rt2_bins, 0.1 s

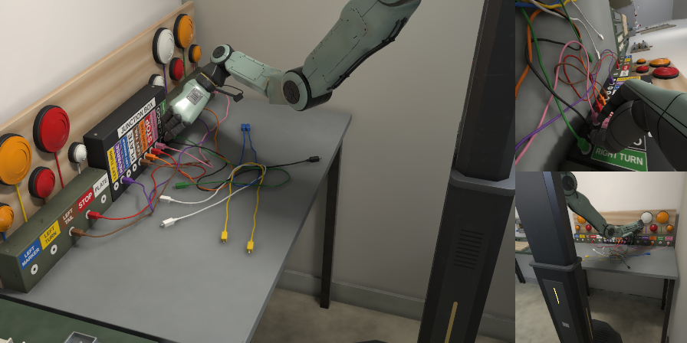R 711 -184 70, 64 3 -77, -5 100 0, 9, tips 21 36 148, 21 75 150, 8 54 78, -13 51 69. Base. Camera -56 1116 880, 30 -79 -54, -94 -35 -1

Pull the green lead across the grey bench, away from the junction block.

0 117 131 133 127 130 129 238 128 128 128 128 127 128 128 127 132 128 128 130 128 128 128
